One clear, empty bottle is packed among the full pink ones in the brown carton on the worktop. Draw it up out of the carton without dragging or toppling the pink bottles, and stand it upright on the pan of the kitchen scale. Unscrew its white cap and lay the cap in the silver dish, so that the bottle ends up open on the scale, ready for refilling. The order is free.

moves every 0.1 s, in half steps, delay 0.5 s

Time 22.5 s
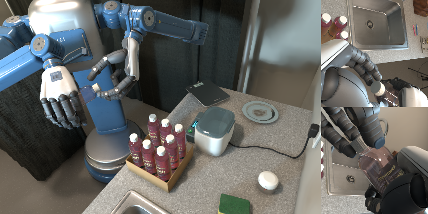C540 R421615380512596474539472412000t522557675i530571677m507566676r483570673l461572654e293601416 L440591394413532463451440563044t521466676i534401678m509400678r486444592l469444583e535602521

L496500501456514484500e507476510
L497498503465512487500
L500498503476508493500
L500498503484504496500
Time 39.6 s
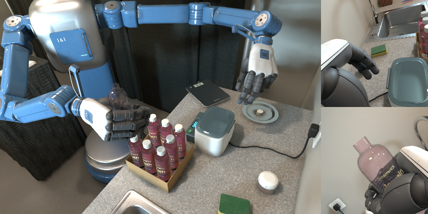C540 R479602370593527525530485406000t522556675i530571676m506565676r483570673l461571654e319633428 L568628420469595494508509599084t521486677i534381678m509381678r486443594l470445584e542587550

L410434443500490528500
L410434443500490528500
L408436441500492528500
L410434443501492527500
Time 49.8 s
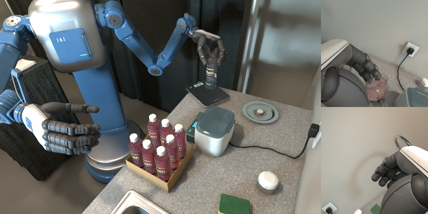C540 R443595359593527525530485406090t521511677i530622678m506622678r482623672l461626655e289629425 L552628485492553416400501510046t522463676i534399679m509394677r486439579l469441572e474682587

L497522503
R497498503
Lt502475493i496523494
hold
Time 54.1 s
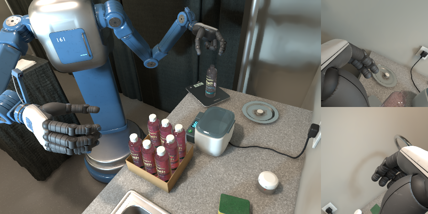C540 R443596359593527525530485406090t521511677i530622678m506622678r482623672l461626655e289629425 L554627513493553415400500509090t521489676i534378678m509377677r486443593l470445585e463678608

done
